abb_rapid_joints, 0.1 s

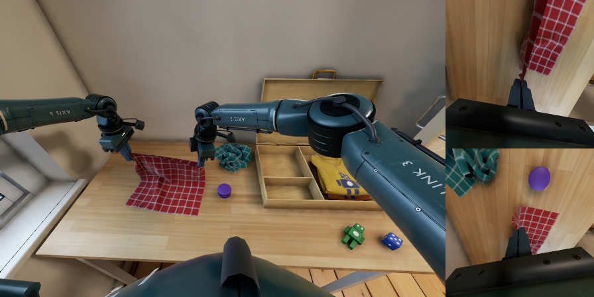R joints 92 -8 -113 55 -69 62 126, 522 115 877, 3 20 -98, -93 -36 -10, 1. L joints 100 52 -121 74 -77 70 -72, 529 388 881, 0 -1 -100, -100 1 0, 2. Torso joints 385. Base. Head 4 42. Camera 113 6 1320, 74 5 -67, 7 -100 0
T_ROB_R: MoveAbsJ [92.3,-8.2,-112.7,54.6,-69.3,61.9,126.1], vmax, fine, tool0;
T_ROB_R: g_MoveTo 1.0;
T_ROB_L: MoveAbsJ [100.3,51.9,-120.7,74.4,-76.6,70.1,-72.0], vmax, fine, tool0;
T_ROB_L: g_MoveTo 1.7;
Set_torso [385.0];
Set_base [0.0,0.0,0.0];
Set_head [4.0,42.0];

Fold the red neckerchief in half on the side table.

T_ROB_R: MoveAbsJ [91.1,-8.8,-113.0,52.5,-69.6,61.7,125.0], vmax, fine, tool0;
T_ROB_R: g_MoveTo 0.0;
T_ROB_L: MoveAbsJ [99.0,50.9,-120.4,72.5,-76.3,69.3,-72.7], vmax, fine, tool0;
T_ROB_L: g_MoveTo 0.0;
Set_base [0.1,0.0,0.0];
Set_head [3.9,42.0];
